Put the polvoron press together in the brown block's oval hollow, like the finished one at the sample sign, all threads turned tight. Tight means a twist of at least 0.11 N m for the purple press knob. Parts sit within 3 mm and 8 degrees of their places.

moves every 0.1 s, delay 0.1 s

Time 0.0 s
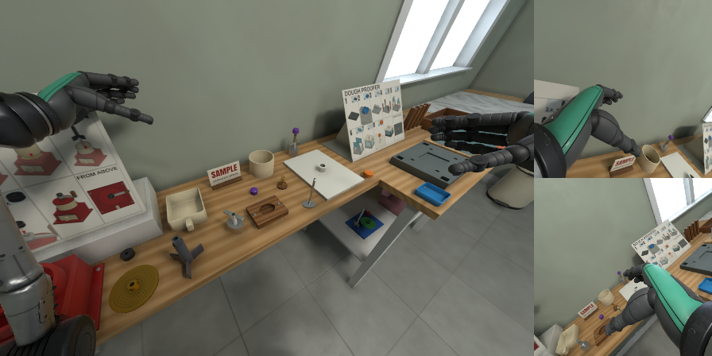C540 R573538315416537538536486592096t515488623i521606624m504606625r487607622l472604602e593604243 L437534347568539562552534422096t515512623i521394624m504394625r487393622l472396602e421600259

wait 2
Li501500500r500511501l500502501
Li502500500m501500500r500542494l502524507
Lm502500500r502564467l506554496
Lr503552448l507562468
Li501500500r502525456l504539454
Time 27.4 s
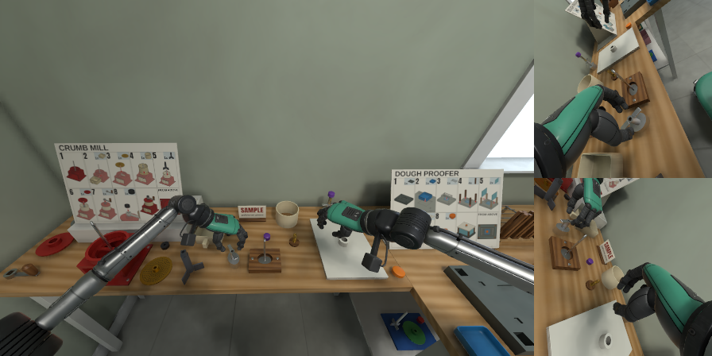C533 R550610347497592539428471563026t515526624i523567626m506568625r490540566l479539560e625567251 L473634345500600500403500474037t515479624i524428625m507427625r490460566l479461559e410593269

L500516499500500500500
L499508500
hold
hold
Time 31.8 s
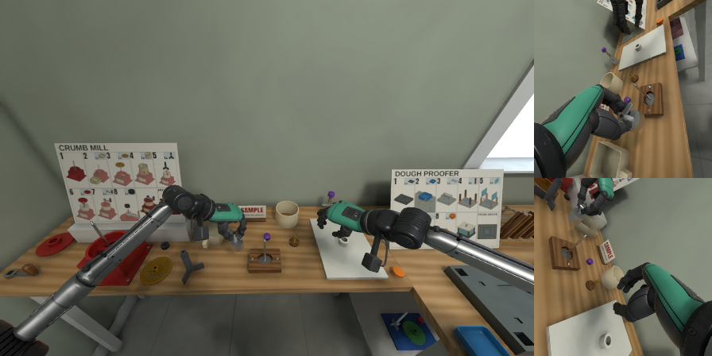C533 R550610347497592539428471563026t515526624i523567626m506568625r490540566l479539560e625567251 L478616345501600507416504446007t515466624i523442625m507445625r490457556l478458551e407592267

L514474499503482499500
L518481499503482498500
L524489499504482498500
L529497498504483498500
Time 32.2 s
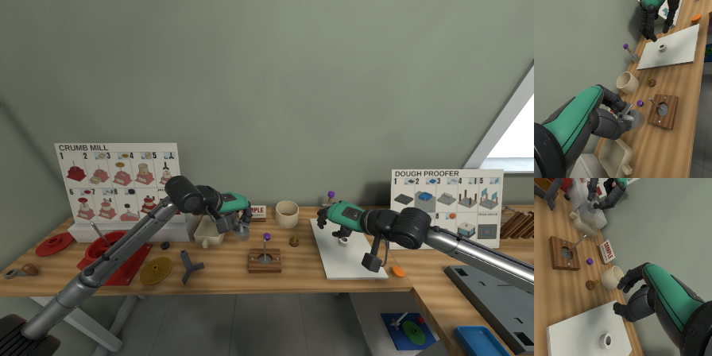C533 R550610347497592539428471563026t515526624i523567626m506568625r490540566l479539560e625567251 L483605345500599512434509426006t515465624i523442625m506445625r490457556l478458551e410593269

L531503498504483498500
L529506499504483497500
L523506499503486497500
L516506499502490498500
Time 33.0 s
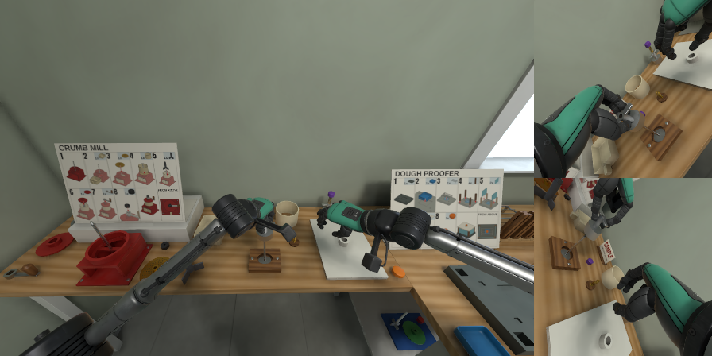C533 R550610347497592539428471563026t515526624i523567626m506568625r490540566l479539560e625567251 L500607344500598520463518409007t515465624i523442625m506445626r490457556l478458551e426600272

Lm500504498
hold
hold
L500506500501497501500
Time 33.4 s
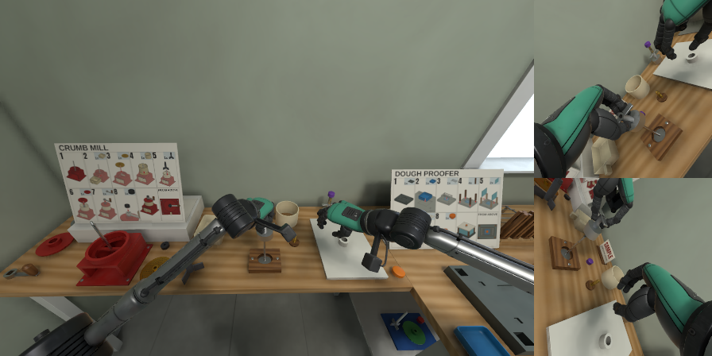C533 R550610347497592539428471563026t515526624i523567626m506568625r490540566l479539560e625567251 L500607344500598520463518409007t514466624i524443625m506445626r490457556l478458551e425600272

L501512500502495502500
L501516499502496502500
L501516499502498501500t501491498
L500513500
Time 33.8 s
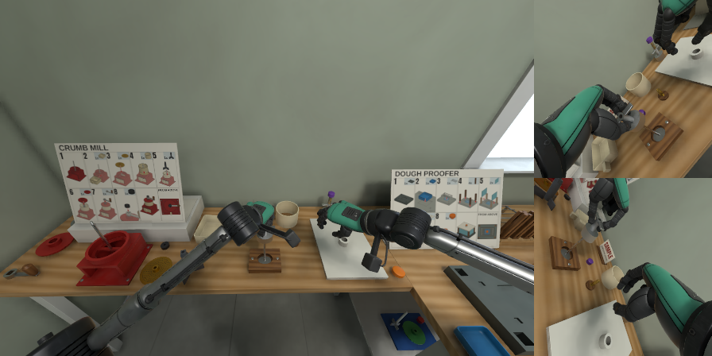C533 R550610347497592539428471563026t515526624i523567626m506568625r490540566l479539560e625567251 L500611344497598522467520408007t514466624i524443625m506445626r490457556l478458551e426601270

L500509500t501491497
L500507500m500505497
L500506499
L500505498
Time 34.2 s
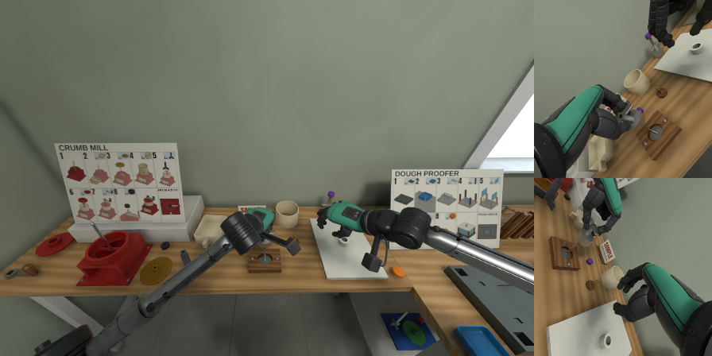C533 R550610347497592539428471563026t515526624i523567626m506568625r490540566l479539560e625567251 L501616344497597523468520408007t515465624i524442625m506445626r490457556l478458551e426602268

L500503497
L500503498
L500504500i499504498m500504498
L500504501498500500500
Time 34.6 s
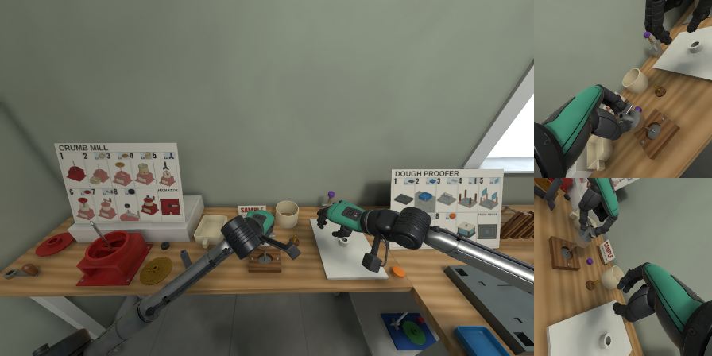C533 R550610347497592539428471563026t515526624i523567626m506568625r490540566l479539560e625567251 L500618344497597523468521408007t515465624i524443625m506445625r490457556l478458551e426603267

L500503502495500500500t501490497i499505498
L500502504492500500500
L500502505490500500500
L500502505491500500500
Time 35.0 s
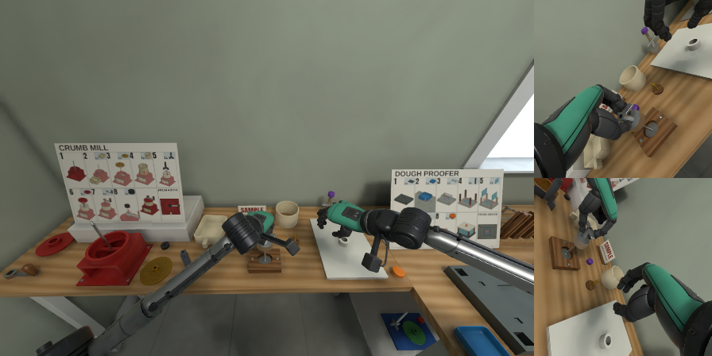C533 R550610347497592539428471563026t515526624i523567626m506568625r490540566l479539560e625567251 L500619344497599516468514406007t515465624i524443625m507445625r490457556l478458551e427603269

L500502504492500500500t500493498i499503499m500504499
hold
L500500500
Li499504499m499504498
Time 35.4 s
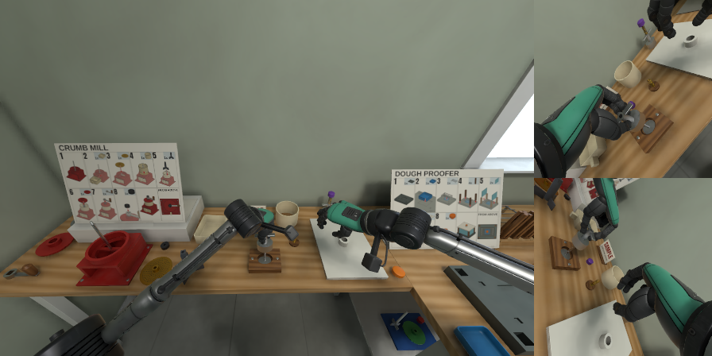C533 R550610347497592539428471563026t515526624i523567626m506568625r490540566l479539560e625567250 L500620345497600505468504405007t515465624i524442625m507444626r490457556l478458551e430601272

hold
hold
L500507500
L500515500
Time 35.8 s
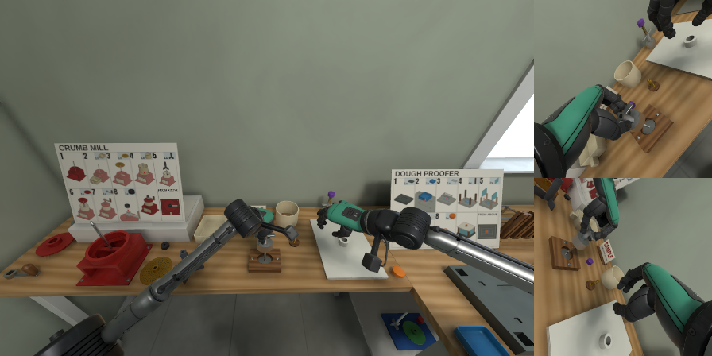C533 R550610347497592539428471563026t515526624i523567626m506568625r490540566l479539560e625567251 L500620345497600505468504405007t515465624i524442625m506445626r490457556l478458551e430601272

L500521500
L500523500500499500500
L500522500
L500519499
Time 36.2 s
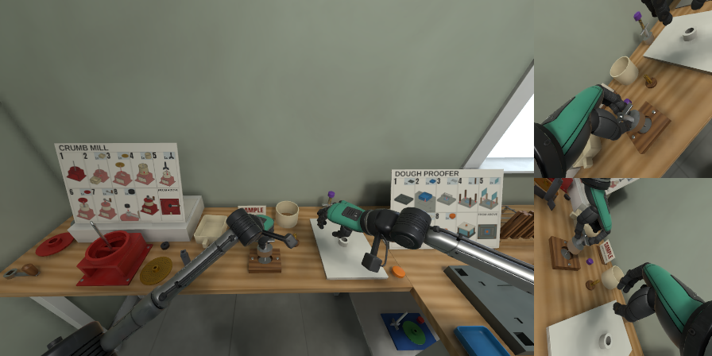C533 R550610347497592539428471563026t515526624i523567626m506568625r490540566l479539560e625567251 L500628346497600505468504405007t515465624i524442625m506445625r490457556l478458551e429603269

L500513500
L500509500
L500507500
L500507499
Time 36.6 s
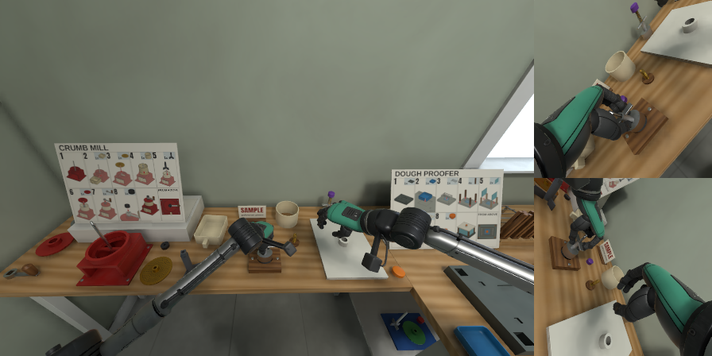C533 R550610347497592539428471563026t515526624i523567626m506568625r490540566l479539560e625567251 L500635346497600505469504405007t515465624i524442625m506445625r490457556l478458551e429604267

L500508500
L500509500t501495499i499503499m500503499
L500506500t500498500i500501500m500501500
L500503500t500501500i500499500m500499500
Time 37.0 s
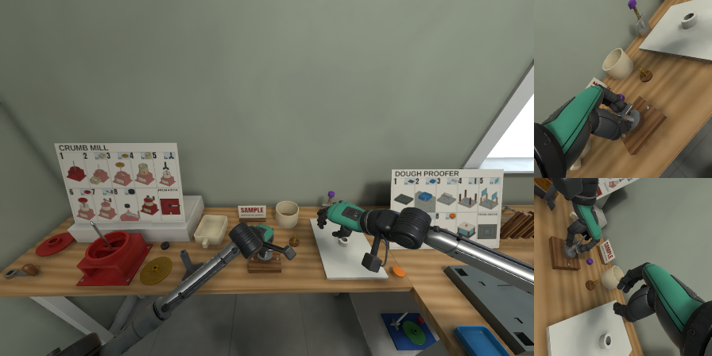C533 R550610347497592539428471563026t515526624i523567626m506568625r490540566l479539560e625567251 L500638345496600505468504405007t515466624i524442625m506445626r490457556l478458551e429605266

Lt500501500i500498500m500498500
L500502500t500502500i500498500m500498500
Lt500502500i500497500m500497500
Lt500505500i500494500m500493500r500501501l500501501
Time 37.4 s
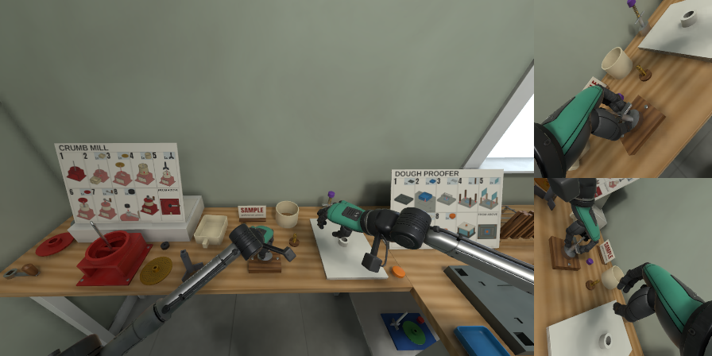C533 R550610347497592539428471563026t515526624i523567626m506568625r490540566l479539560e625567251 L500639345496600505469504405011t515467624i524441625m506443626r490457556l478458551e430605266

Lt500510500i500489500m500487500r500502504l500500503
Li500490500m500488500r500501503l501502505
Lr500501507l501501503
Ll501502504
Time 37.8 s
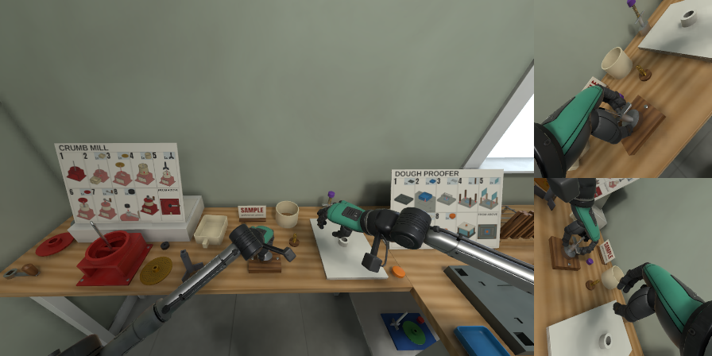C533 R550610347497592539428471563026t515526624i523567626m506568625r490540566l479539560e625567251 L500639346497600505469504405030t515476625i524431625m506431626r490459559l478459554e430605266

Lr500501505
R496500503500499500500 L500495499r500500502l501501503
R490500508500498499500 L500485499r500500502l500500502
R482500516499496499500i500501500 L500472500
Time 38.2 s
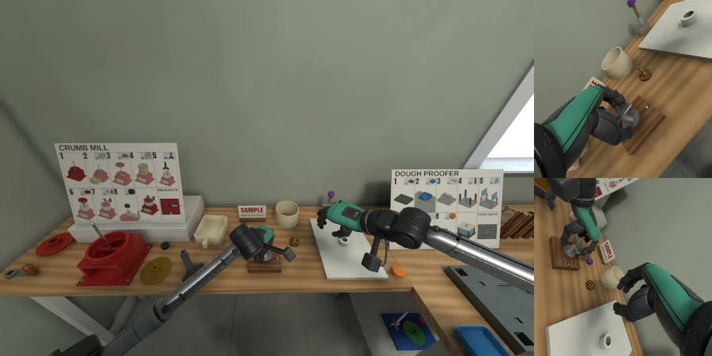C533 R550610348497592539428471563026t515526624i523567626m506568625r490540566l479539560e625567251 L500639345497600505469504405035t515478624i524428625m506428626r490460565l479461558e429605266

R475500525497494498500 L499460501
R471503528493493498500t500499500 L498452500500501500500
R471509527489492497500 L494448500501502500500e496487516
R476518522487492497500 L483456499504504499500
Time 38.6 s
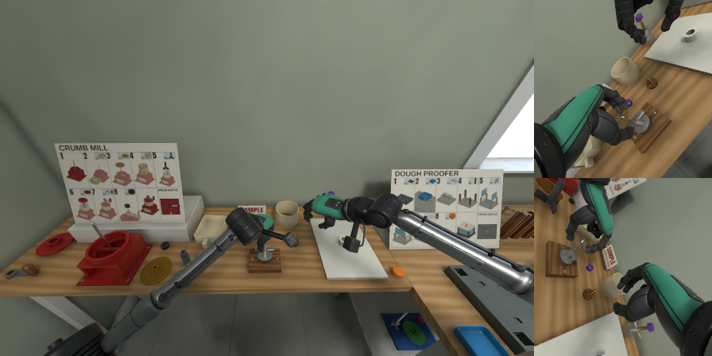C533 R540611356496594534422476558027t515526624i523568626m506568625r490540566l479539560e616576263 L500623345497600506468505405035t515478624i524428625m506428626r490460566l478461559e430602270

R482527517486492497500 L466472499509508497500
R486533513486493497500i500501500m500501500 L452488498513511497500
R487534512487493498500 L446496497514513499500
R489530509489494498500 L444499498514513502500
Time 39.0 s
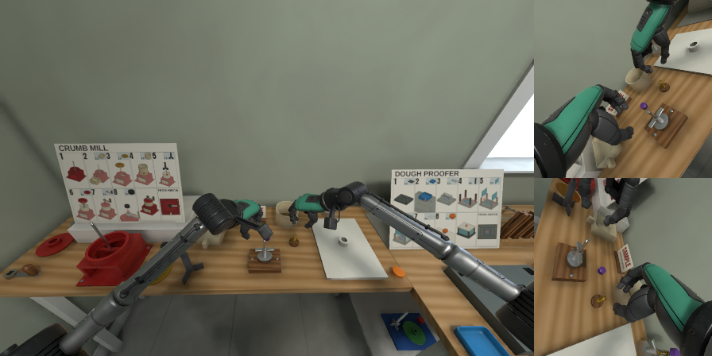C533 R532622364498599513415491552028t515525624i523568626m506568625r490540566l479539560e602580278 L488610345501598518459517410035t515478624i524428625m506428626r490460566l478461559e416599266

R492522507492496498500 L444500498513513504500
R496513504495497499500 L447500498511512504500
R499505502 L451500499507511505500
L458500500503510505500
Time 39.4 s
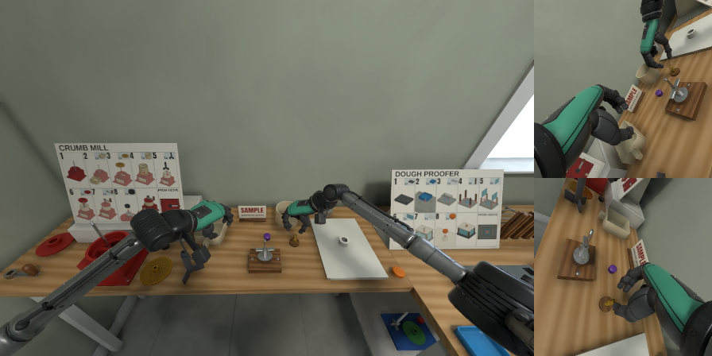C533 R528631366500600500411500546029t515525624i523569626m506569625r490540566l479539560e592582285 L465610345502593536442530424035t515478624i524428625m506428626r490460566l478461559e393589249

L467500500501507504500
L479500500500504502500
L491500500500502501500
hold
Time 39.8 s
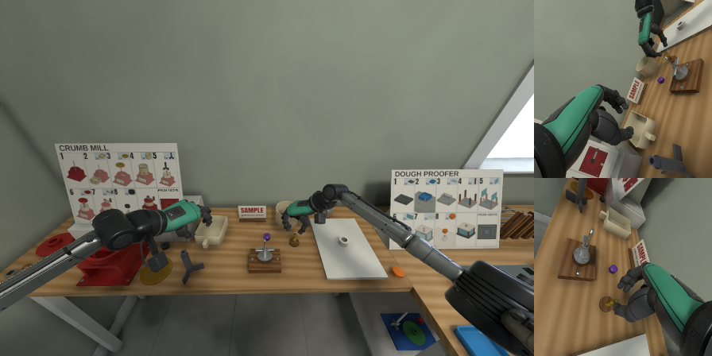C533 R528632367500600500411500546029t515525624i523569626m506569625r490540566l479539560e592582285 L451610345501592539432529432035t515478624i524428625m506428626r490460566l478461559e383576244

hold
R502507501
R504515503
R503521503
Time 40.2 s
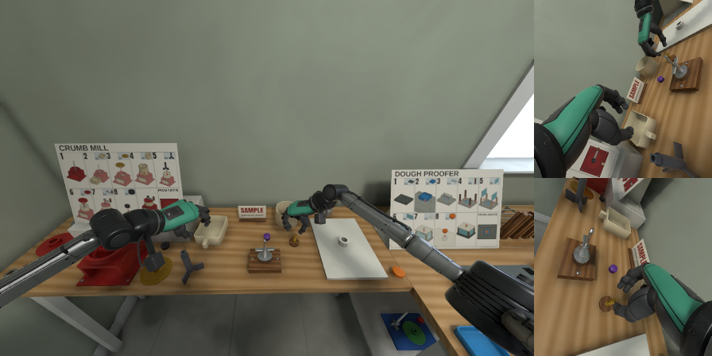C533 R529633367500600500411500546029t515525624i523569626m506569625r490540566l479539560e591582285 L450610345501592539432529433035t515478624i524428625m506428626r490460566l478461559e383575243

R502522502
R501518500 L500500500
R500512500
R500507499500500499500
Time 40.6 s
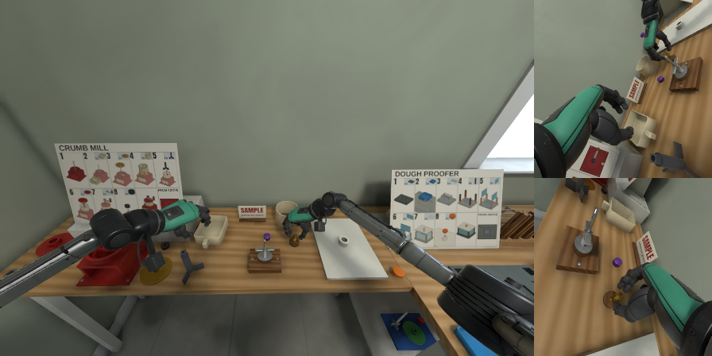C533 R530641368500600500411500546029t515525624i523569626m506569625r490540566l479539560e589585284 L450610345501592539432529433035t515478624i524428625m506428626r490460566l478461559e383575243

hold
hold
hold
R501499499
Rt500503500i500497500m500498500
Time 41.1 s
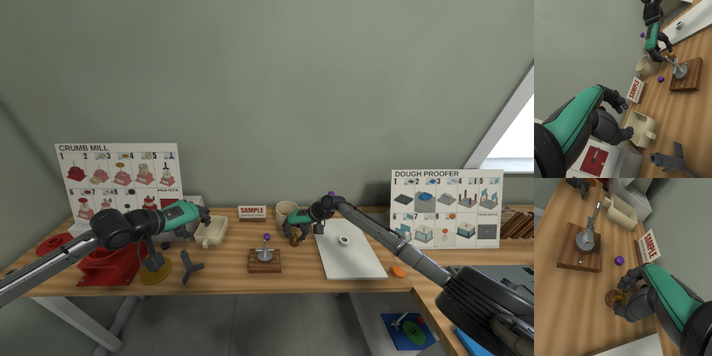C533 R530643368501600500411501546029t515525624i523569626m506569625r490540566l479539560e588585284 L450610345501592539432529433035t515478624i524428625m506428626r490460566l478461559e383575243

R500499499t500505500i500494500m500496500
hold
Rt500504500i500494500m500496500
Rt500504500i500494500m500496500
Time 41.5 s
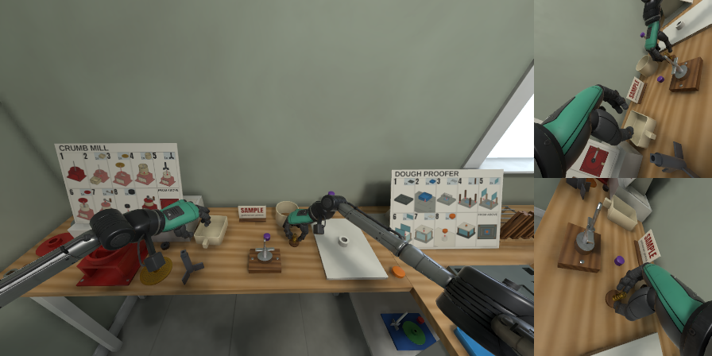C533 R530643367501600500411501546021t515529624i523564626m506566625r490540566l479539560e589585284 L450610345501592539432529433035t515478624i524428625m506428626r490460566l478461559e383575243

Ri500494500m500496500
Rt500504500i500494499m500496500
Rt500504500i500494499m500496500
Rt500504500i500494500m500496500
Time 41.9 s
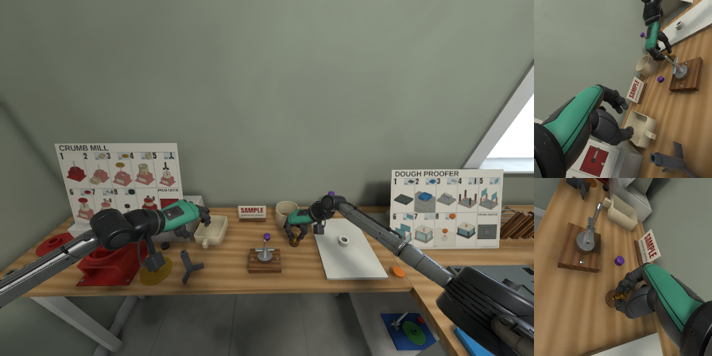C533 R530643367501600500411501546011t515533624i523557626m506561625r490540566l479539560e589585284 L450610345501592539432529433035t515478624i524428625m506428626r490460566l478461559e383575243

Rt500504500i500497500m500496500
Rt500499500i500501500m500495500
Rt500504499i499498499m500499500
Rt501506498i499497499m500499499r500501498l500500498
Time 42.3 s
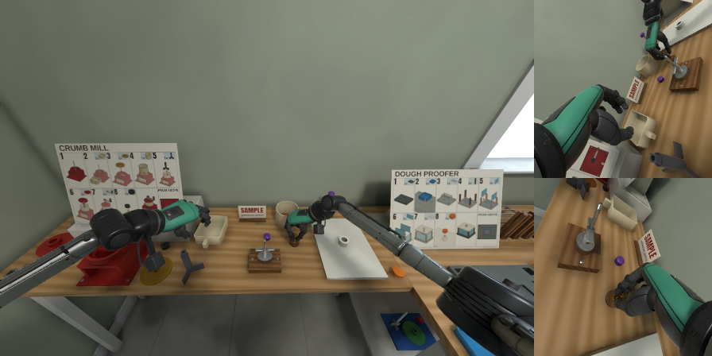C533 R530643367501600500411501546006t515535625i524554626m506557626r490540566l479539560e589585284 L450610345501592539432529433035t515478624i524428625m506428626r490460566l478461559e383575244

Ri499495499r500500497
R501499499i500496499m500498499l501500497
R501494499t500505499r500500497
R500489500l500501498
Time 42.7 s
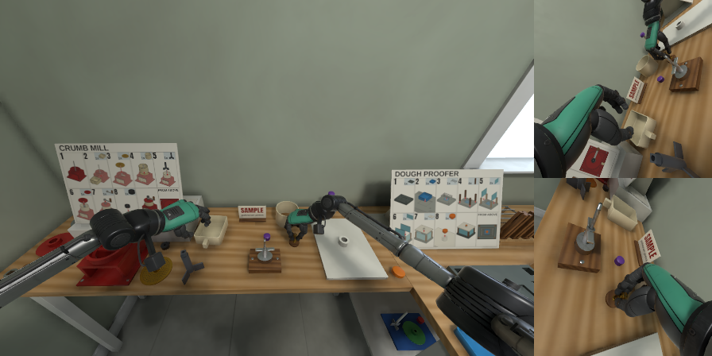C533 R530643367501600500411501546005t515536624i524553626m506558625r490540563l479539557e589585284 L450610345501592539432529433035t515478624i524428625m506428626r490460566l478461559e383575243

R500485501
R500483500
R500483500
R500484500
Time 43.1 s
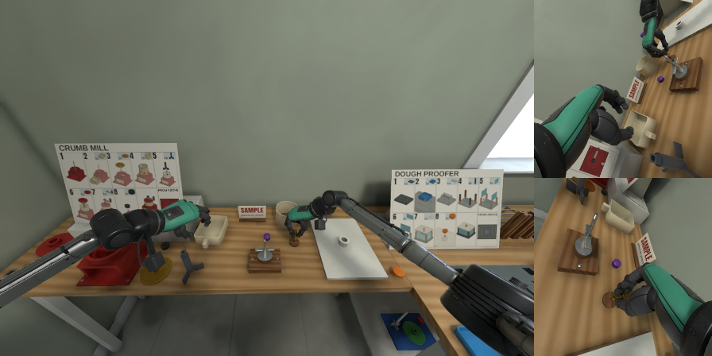C533 R530637367501600500411501546005t515536625i524553626m506558626r490540561l478540555e591584284 L450610345501592539432529433035t515478624i524428625m506428626r490460566l478461559e383575243

R500489501
hold
hold
R500500499
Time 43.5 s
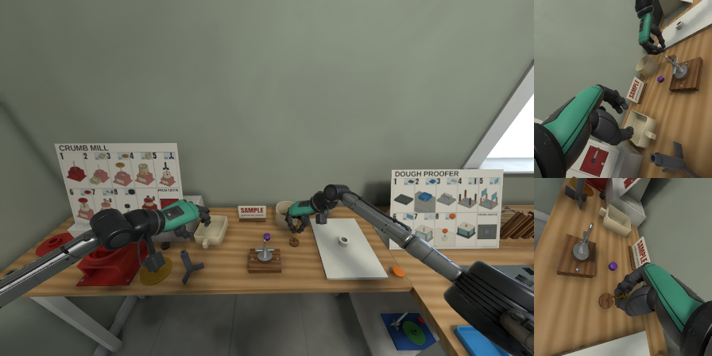C533 R530633367501600500411501546005t515536625i524553626m506558626r490540561l478540555e591582285 L450610345501592539432529433035t515478624i524428625m506428626r490460566l478461559e383575243

hold
hold
R496490497
R492479494501500501500e508493500
R487468491t501505498i499498499m500497498r500501499
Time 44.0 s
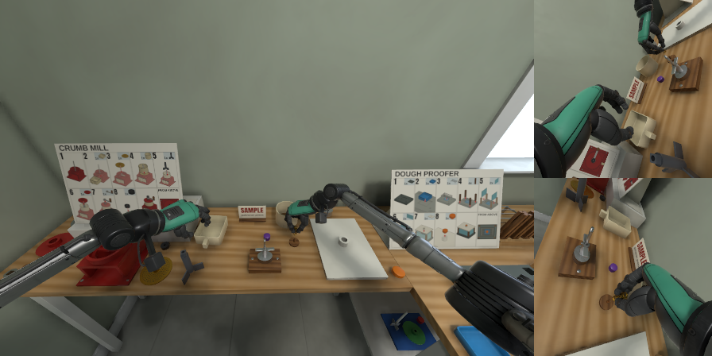C533 R529630366500600500411500546005t515536625i524553626m506558626r490540561l478540555e592582285 L450610345501592539432529433035t515478624i524428625m506428626r490460566l478461559e383575243

R484461489501500501500
R481458487502500501500
R478462484
R471475480501500501500
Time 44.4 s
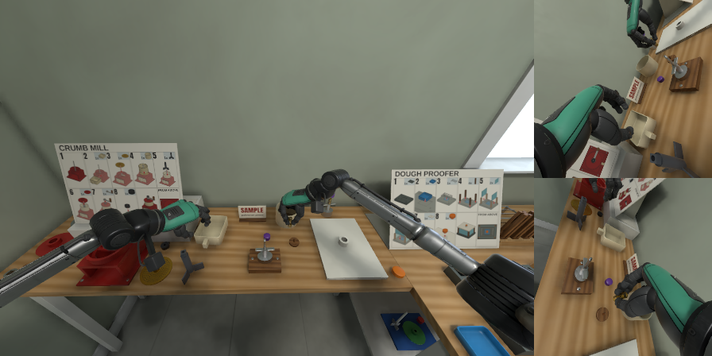C533 R522614361499600503411498546005t515536624i524553625m507558625r490541561l478540555e595578285 L450610345501592539432529433035t515478624i524428625m506428626r490460566l478461559e383575243

R465489476501500501500
R465500475502500501500
R468504477
R474506481501500501500
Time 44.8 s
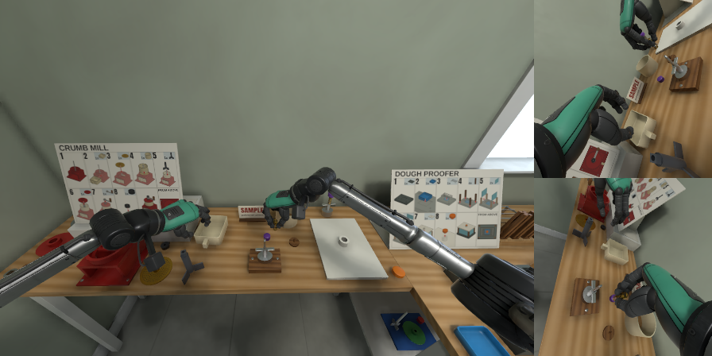C533 R508611352498600505411496546005t515536624i524553625m507558625r490541561l478540555e594579286 L450610345501592539432529433035t515478624i524428625m506428626r490460566l478461559e383575243

R480505486
R490504492
hold
R500500500
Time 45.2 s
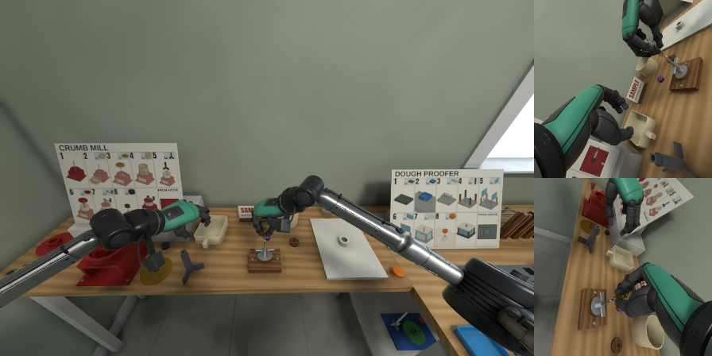C533 R501612347497600506411495546005t515536624i524553625m507558625r490541561l478540555e591582286 L450610345501592539432529433035t515478624i524428625m506428626r490460566l478461559e383575243

hold
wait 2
R500501500499500499500
R501503499498500497500
R501505499
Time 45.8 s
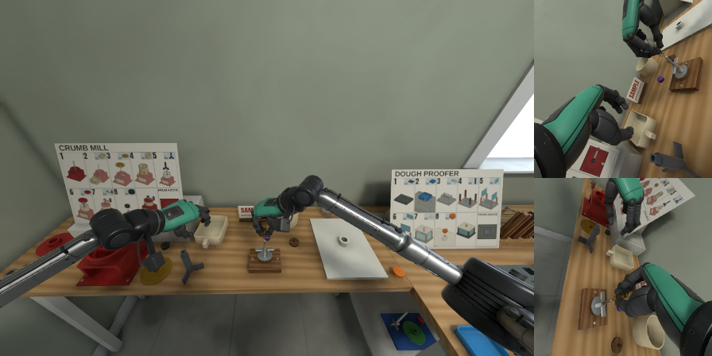C533 R501613347498600505411496546005t515536624i524553625m507558625r490541561l478540555e591582286 L450610345501592539432529433035t515478624i524428625m506428626r490460566l478461559e383575243

R500507500499500499500
R500508500
R500507500
R500507500
